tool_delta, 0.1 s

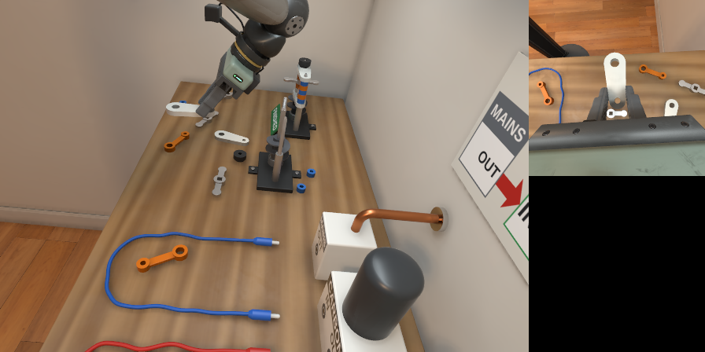R -83 321 576, -59 81 -1, -2 1 100, 26. Base. Camera 493, 7 64 76, 99 -10 0

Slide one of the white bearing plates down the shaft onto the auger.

R483498475478500530475 B500500500
